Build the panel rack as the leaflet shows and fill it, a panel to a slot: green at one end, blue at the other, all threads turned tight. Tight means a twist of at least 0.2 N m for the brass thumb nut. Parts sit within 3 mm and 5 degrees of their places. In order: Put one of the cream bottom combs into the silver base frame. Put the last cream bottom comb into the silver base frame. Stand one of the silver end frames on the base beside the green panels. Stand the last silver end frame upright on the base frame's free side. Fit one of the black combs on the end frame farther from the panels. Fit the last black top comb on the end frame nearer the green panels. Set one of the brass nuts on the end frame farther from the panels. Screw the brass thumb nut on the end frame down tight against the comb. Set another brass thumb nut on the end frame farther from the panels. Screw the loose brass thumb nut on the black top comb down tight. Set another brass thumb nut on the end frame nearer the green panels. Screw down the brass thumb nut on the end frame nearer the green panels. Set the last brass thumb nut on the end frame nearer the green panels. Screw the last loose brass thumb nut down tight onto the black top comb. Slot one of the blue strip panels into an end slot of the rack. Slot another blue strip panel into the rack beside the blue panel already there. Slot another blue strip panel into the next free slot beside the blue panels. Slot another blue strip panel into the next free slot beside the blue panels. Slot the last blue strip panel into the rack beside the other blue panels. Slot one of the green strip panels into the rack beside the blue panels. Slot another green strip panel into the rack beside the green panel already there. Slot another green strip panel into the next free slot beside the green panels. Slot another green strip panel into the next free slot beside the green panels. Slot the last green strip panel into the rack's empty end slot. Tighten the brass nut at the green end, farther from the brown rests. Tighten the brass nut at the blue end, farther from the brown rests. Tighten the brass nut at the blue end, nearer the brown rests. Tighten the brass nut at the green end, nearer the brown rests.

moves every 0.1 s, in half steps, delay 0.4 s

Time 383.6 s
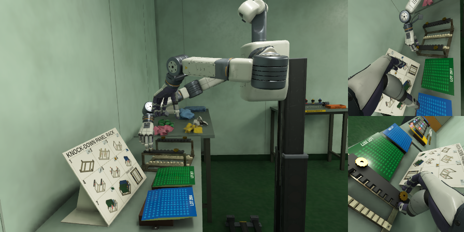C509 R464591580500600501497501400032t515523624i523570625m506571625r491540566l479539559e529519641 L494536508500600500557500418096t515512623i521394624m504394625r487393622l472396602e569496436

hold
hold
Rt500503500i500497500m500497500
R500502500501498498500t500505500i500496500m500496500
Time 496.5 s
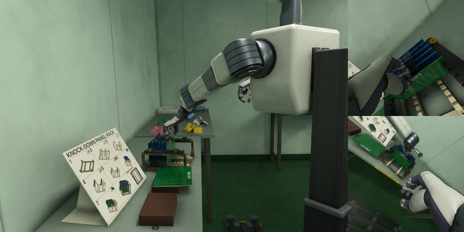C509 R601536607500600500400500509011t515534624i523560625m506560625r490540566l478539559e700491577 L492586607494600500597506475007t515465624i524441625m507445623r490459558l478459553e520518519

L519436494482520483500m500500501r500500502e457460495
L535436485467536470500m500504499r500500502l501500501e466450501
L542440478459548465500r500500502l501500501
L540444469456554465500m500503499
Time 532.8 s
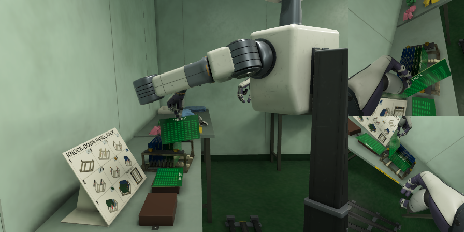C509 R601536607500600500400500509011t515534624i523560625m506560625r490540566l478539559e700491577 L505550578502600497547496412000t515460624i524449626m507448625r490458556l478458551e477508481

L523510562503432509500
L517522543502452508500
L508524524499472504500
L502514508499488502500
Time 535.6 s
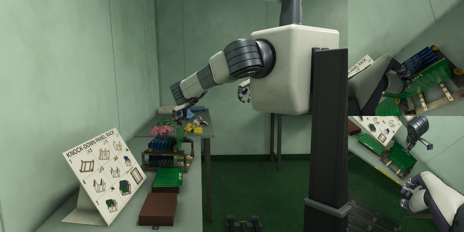C509 R601536607500600500400500509011t515534624i523560625m506560625r490540566l478539559e700491577 L505564603493600504598508482000t516460624i524449625m507448625r490457556l478458551e510514516

hold
hold
L500522500e503502499
L498548499e506504502
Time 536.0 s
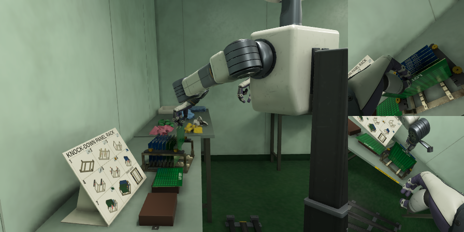C509 R601536607500600500400500509011t515534624i523560625m506560625r490540566l478539559e700492577 L506565604492600501598508482000t516460624i524449625m507448625r490457556l478458551e512512518

L498568499498500499500
L498574499
L500566500
L500552500
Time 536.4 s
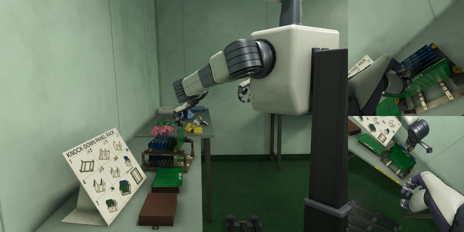C509 R601536607500600500400500509011t515534624i523560625m506560625r490540566l478539559e700492577 L506568604492600501598508482000t516460624i524449625m507448625r490457556l478458551e512512518

L500536500
L501528498
L502516501
L500506500
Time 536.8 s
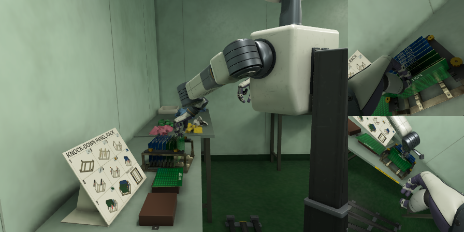C509 R601536607500600500400500509011t515534624i523560625m506560625r490540566l478539559e700491577 L506581604493600500598507482000t516460624i524449625m507448625r490457556l478458551e516516519

hold
hold
hold
hold
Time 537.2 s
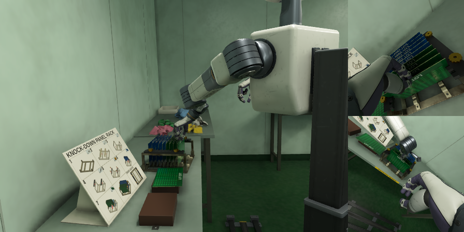C509 R601536607500600500400500509011t515534624i523560625m506560625r490540566l478539559e700491577 L506586604492600500598507482000t516460624i524449625m507448625r490457556l478458551e519519519

Lt502489496i498505498m499504498
L500502500t500501500i500501500m500501500
Lt500502500i500498500m500498500
Lt500503500i500496500m500496500
Lt500505500i501491500m500492500r500501502l500501501
Lt500505500i500492500m500491501r500503503l500500503
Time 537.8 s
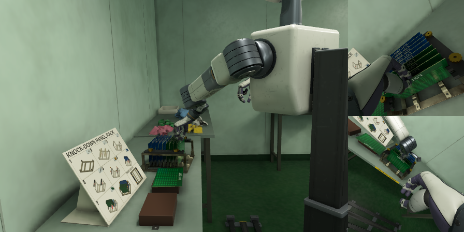C509 R601536607500600500400500509011t515534624i523560625m506560625r490540566l478539559e700491577 L506586603492600500598507482000t516460624i524449626m507448625r490457556l478458551e519519519

Lt500502500i499496500m500491501r500502506l500501503
Lm499491502r500501504l501502506
L497488501
L498462499499502497500m499492503r500500502l500500503
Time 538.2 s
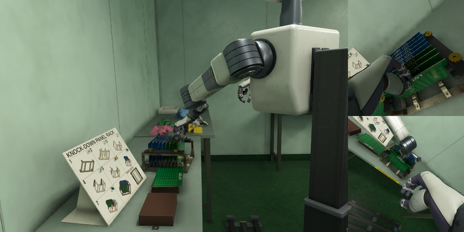C509 R601536607500600500400500509011t515534624i523560625m506560625r490540566l478539559e700491577 L506586603493600500598507482004t516464624i524444626m507446624r490457556l478458551e519519519

L508442496492512490500r500500502l500500502e460468495
L521436490478528475500m500503500r500500502
L528442483465544466500t499500500m501505500r500500502
L531448480458552462500r500500502
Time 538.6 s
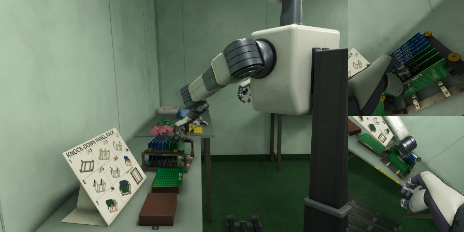C509 R601536607500600500400500509011t515534624i523560625m506560625r490540566l478539559e700491577 L507585603492600500598507482012t516466624i524440626m506439624r490460561l479461557e519519519

L521450473459560467500m500502500r500500502
L503448463466566472500
L480444448475572476500
L460440431486576478500e410480436
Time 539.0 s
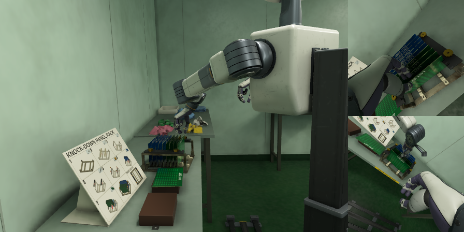C509 R601536607500600500400500509011t515534624i523560625m506560625r490540566l478539559e700491577 L510574601505599487593491466012t515466624i524440626m506438626r490460564l478461559e511512518

L442436419493578478500e400476422
L434436416495578479500
L436448420494578481500
L443466424492580487500
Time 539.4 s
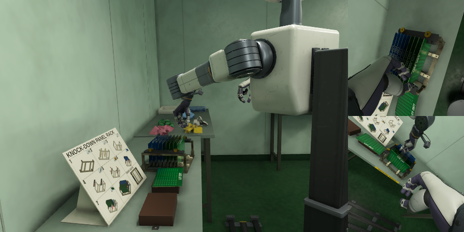C509 R601536607500600500400500509011t515534624i523560625m506560625r490540566l478539559e700491577 L512563593513591460566462435012t515466624i524440626m506440626r490460566l478461559e504507514

L454496432491580496500
L467528441493578507500
L477558448499578516500
L486582454504578522500
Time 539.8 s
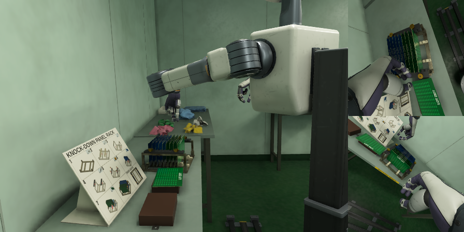C509 R600536607500600500400500509011t515534624i523560625m506560625r490540566l478539559e700491576 L499551576500588452518453414011t515466624i524440626m506440626r490460566l478461559e486503498

L490594457510576524500e478530437
L493602457515576525500
L496604453516576523500
L499606451514576522500
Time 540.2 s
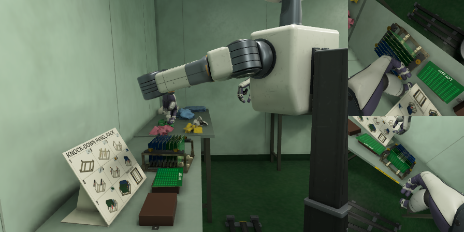C509 R601536607500600500400500509011t515534624i523560625m506560625r490540566l478539559e700491576 L491555564471585456472448419011t515466624i524440626m506440626r490460566l478461559e479505487

L512604447505572521500
L535602442489564524500
L561592442473548530500
L584580444461532536500
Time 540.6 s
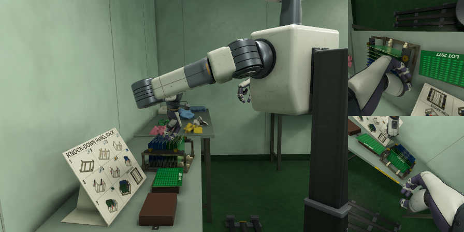C509 R601536607500600500400500509011t515534624i523560625m506560625r490540566l478539559e700491577 L488574556441580487442447438011t515466624i524440626m506440626r490460566l478461559e476512474

L593572445458520544500e556548589
L594572448458514551500e575556600
L573570458469510549500
L541564475482506541500
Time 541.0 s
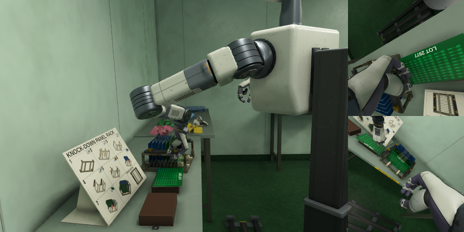C509 R600536607500600500400500509011t515534624i523560625m506560625r490540566l478539559e700491577 L494594546429569512431434470011t515466624i524440626m506440626r490460566l478461559e476519468

L515548489494502527500
L502524497
L498506499501500503500
hold
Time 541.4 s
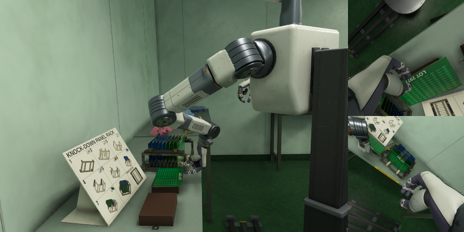C509 R601536607500600500400500509011t515534624i523560625m506560625r490540566l478539559e700491577 L511608536411545506455411499011t515466624i524440626m506440626r490460566l478461559e490530485

hold
L487502501t500503500i500496500m500497500
L473502501
L466502501i500497500
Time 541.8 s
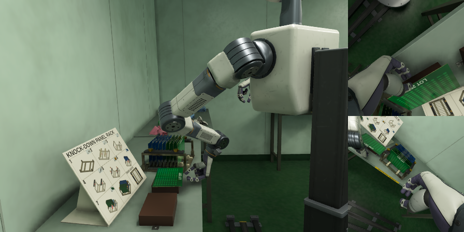C509 R601536607500600500400500509011t515534624i523560625m506560625r490540566l478539559e700491577 L512613534406534505466406502011t515466624i524440626m506440626r490460566l478461559e496535489

L468500500
L480500501
hold
hold
